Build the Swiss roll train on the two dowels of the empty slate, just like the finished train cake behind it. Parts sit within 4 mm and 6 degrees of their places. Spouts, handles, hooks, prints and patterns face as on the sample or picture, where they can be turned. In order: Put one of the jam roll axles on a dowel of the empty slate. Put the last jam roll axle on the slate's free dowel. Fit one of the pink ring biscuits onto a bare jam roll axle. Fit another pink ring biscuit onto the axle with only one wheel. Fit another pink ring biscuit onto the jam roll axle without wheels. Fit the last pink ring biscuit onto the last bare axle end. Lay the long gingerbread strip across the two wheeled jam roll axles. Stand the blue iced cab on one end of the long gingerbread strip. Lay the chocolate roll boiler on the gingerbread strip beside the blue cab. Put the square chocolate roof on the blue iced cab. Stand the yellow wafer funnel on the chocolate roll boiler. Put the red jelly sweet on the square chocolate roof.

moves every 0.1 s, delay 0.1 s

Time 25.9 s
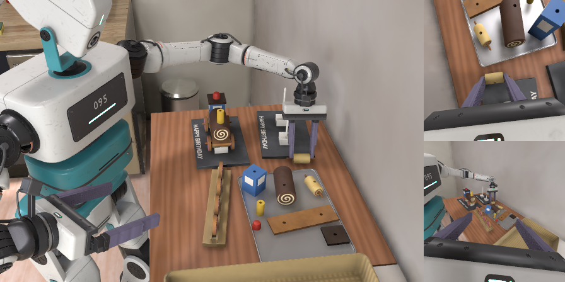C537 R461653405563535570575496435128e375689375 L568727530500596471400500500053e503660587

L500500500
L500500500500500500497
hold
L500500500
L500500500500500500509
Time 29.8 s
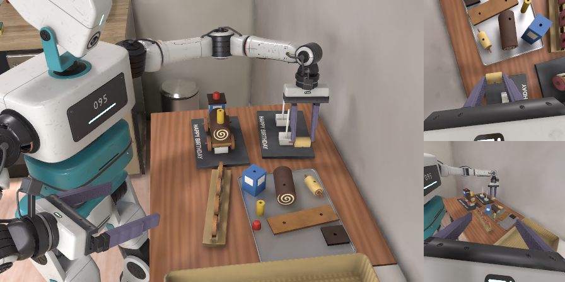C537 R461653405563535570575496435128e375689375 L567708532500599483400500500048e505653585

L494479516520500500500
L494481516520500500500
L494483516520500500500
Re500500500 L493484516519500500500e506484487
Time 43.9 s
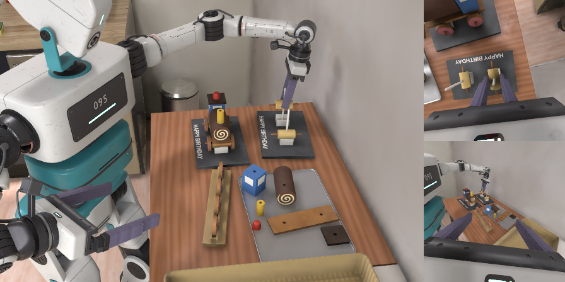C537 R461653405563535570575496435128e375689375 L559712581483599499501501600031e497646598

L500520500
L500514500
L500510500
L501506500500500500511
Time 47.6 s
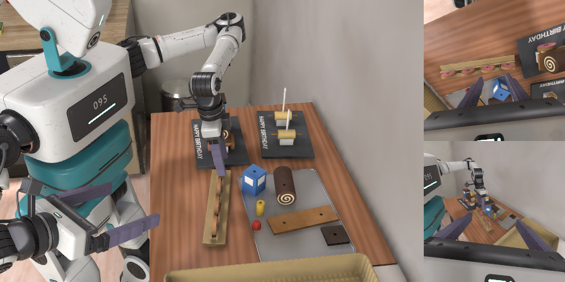C537 R461653405563535570575496435128e375689375 L503708493517598499508499600065e513636564

L497506496
hold
hold
hold
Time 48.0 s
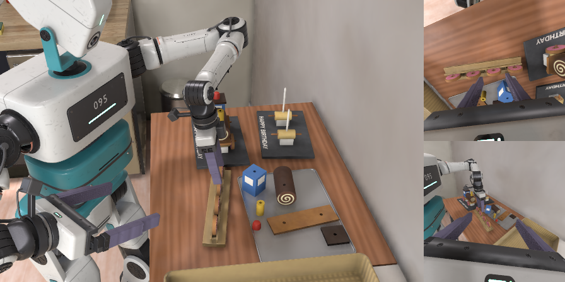C537 R461653405563535570575496435128e375689375 L502710491518598499508500600065e513636563

L500505500
L500511500e500501498
L500517500
L501520500
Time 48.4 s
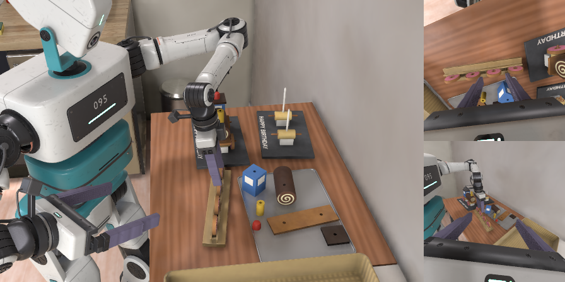C537 R461653406563535570576496435128e375689375 L502713491518598499508500600065e513637562

L500521500
L500519500
L500515499
L500510500
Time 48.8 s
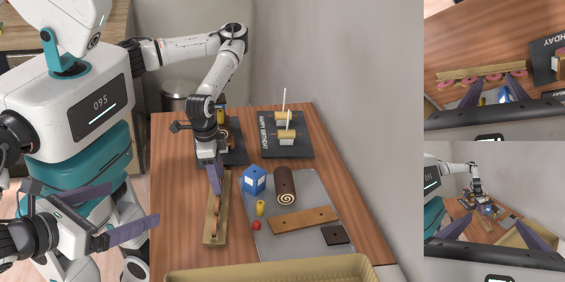C537 R461653405563535570575496435128e375689375 L502722491518598499508500600065e514642561

L500505501
hold
L500500500
L500500499500500500484
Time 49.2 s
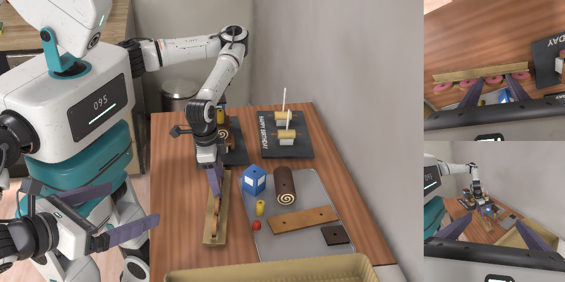C537 R461653405563535570575496435128e375689375 L502724491518598499508500600065e514642562

hold
L500500500
hold
hold
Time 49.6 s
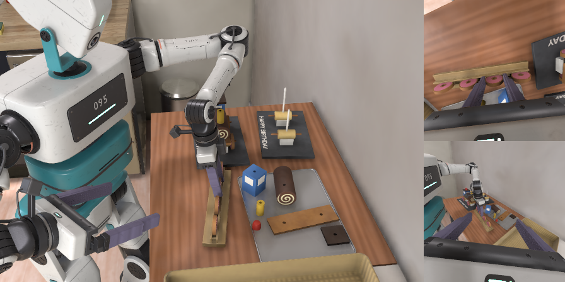C537 R461653405563535570575496435128e375689375 L502724491518598499508500600051e514642561

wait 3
L500495500
L500489500
L500482501
L501476503
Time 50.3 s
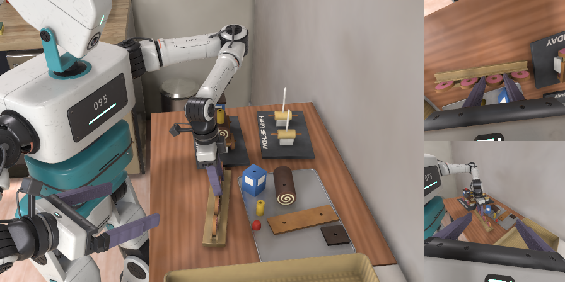C537 R461653405563535570575496435128e375689375 L502720491518598499508500600051e514640562

L504468508501500500500
L507464517502500500500
L512469530503499500500
L517478541505499500500e487493537
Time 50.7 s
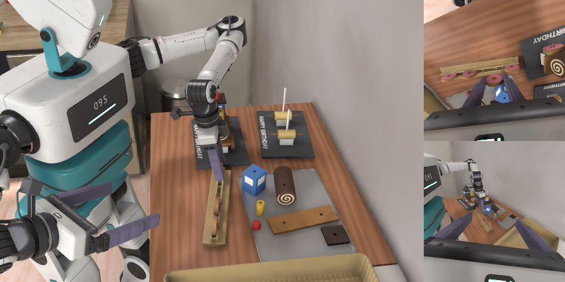C537 R461653405563535570576496435128e375689375 L504706496518598500508499600051e510635571

L519489547506499500500e484497540
L520497550506499500500
L520504550506498500500
L521507550506498500500
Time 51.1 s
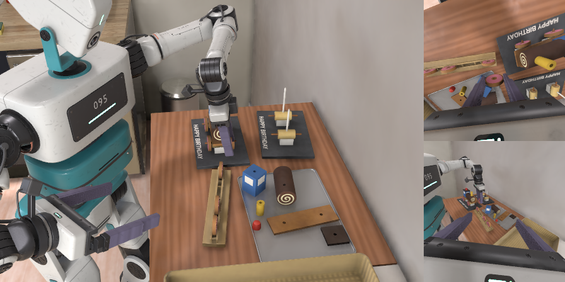C537 R461653405563535570576496435128e375689375 L513702517518598508506491599051e502637589

L520510550506499500500
L520510550506499499500
L520510550506499499500
L521510549506499499500
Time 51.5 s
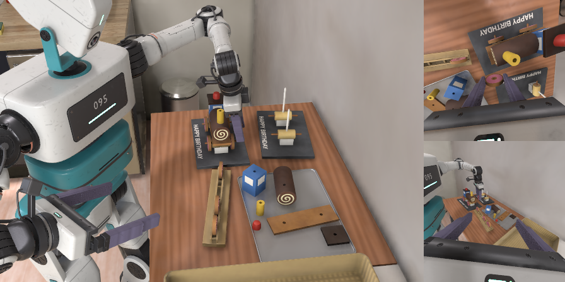C537 R461653405563535570576496435128e375689375 L521707539517597516504483598051e492643603

L520511548506499499500
L519510546505498499500
L518511544505498500500
L519511542505499500500
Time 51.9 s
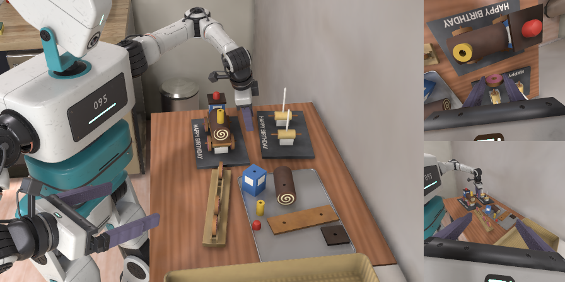C537 R461653405563535570575496435128e375689375 L530711559517596523502476597051e482647611

L518513540505499499500
L518514537504499499500
L517516531504500499500
L516518524503500499500
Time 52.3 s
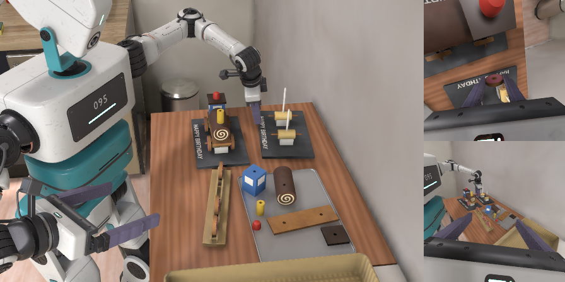C537 R461653405563535570575496435128e375689375 L537717576517594530501470595051e478648614

L513515514
L509510505
L506504500
hold
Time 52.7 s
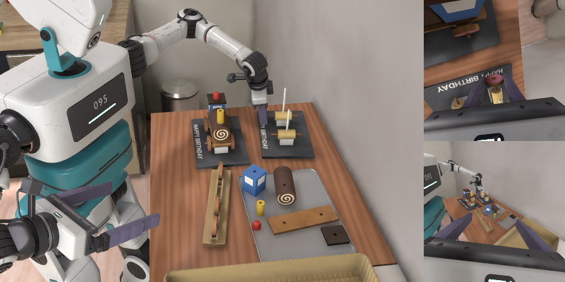C537 R461653405563535570575496435128e375689375 L542723582517593532501468595051e479649613

hold
hold
L504500500
L507500501501500500500
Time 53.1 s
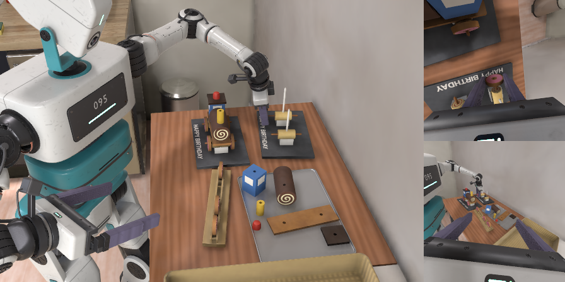C537 R461653405563535570575496435128e375689375 L543723582518593532501468595051e479649613

L508500500
L508500500
L508500500
L507500500
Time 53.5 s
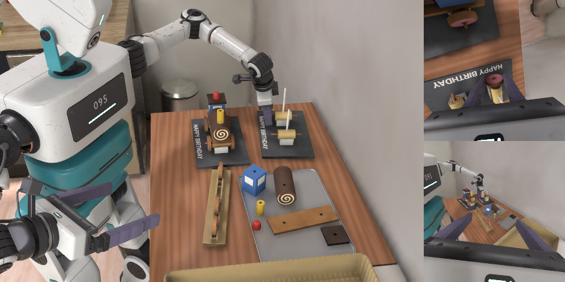C537 R461653405563535570575496435128e375689375 L547723582518593532501467594051e481648612

L507500499
L506500500500500500510
hold
L501500500
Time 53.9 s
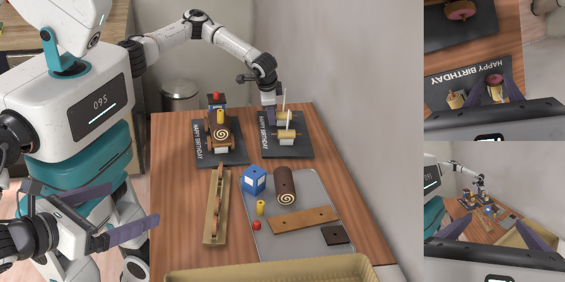C537 R461653405563535570575496435128e375689375 L549723582517593532501467594059e483648610

hold
hold
hold
L500495500
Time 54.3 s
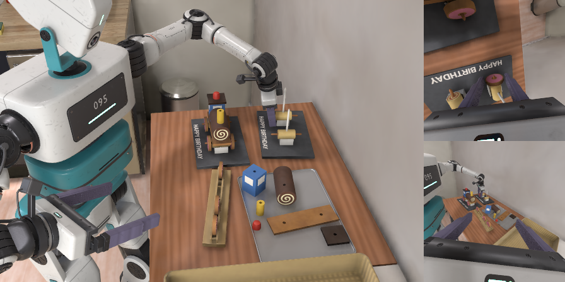C537 R461653405563535570575496435128e375689375 L549723582518593532501467594061e483648610

L499489499
L497482495499500500500
L493477489498500501500
L486476478497500502500
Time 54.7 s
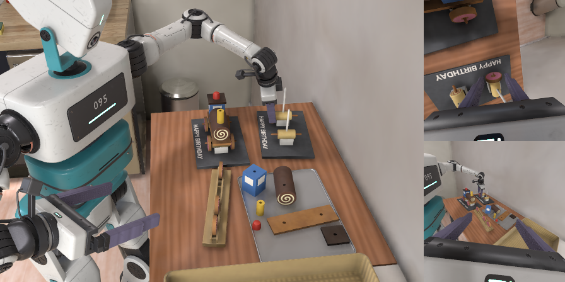C537 R461653405563535570575496435128e375689375 L548716579517594531501468595061e482648611

L479478467496501502500
L474481459495501503500
Re499500500 L472485456495501504500e511491492
L472489455494501504500
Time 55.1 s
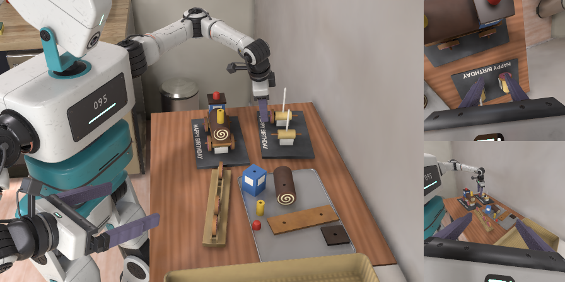C537 R461653405563535570575496435128e375689375 L537708563514596524503475597061e485645608

L472490455494500504500
L470492455494500504500
L470492454494501504500
L471493455494501504500
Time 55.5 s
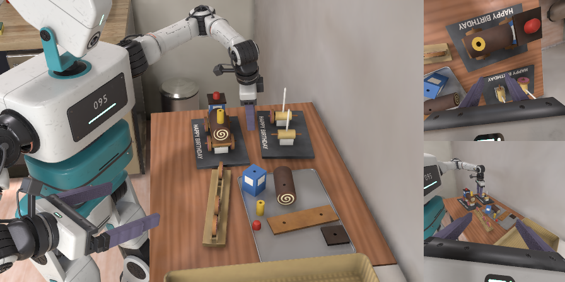C537 R461653406562535570576496435128e375688375 L525703543510598516505484598061e492642603

L473494456494500504500
L473496458493501504500e514489482
L474498459494501504500
L475501461494501504500
